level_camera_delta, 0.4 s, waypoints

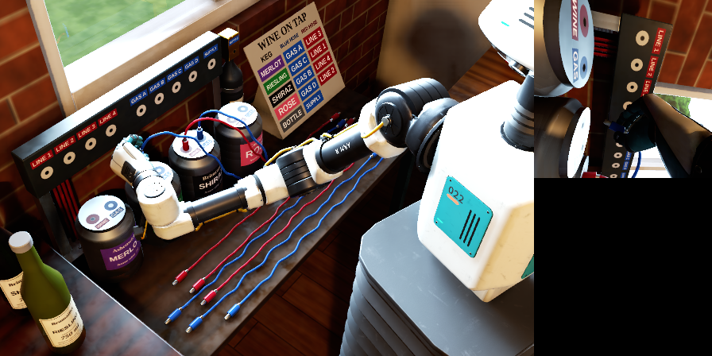R -289 928 966, 11 40 91, -92 -30 25, 10, tips 15 34 124, 21 60 126, 4 59 126, -13 54 122, -28 55 109. Base. Camera 1187, 1 72 69, 100 -1 0

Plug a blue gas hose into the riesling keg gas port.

R525499511519479477490t502519493i499488496m500495498r500499499l500500500 B500500500
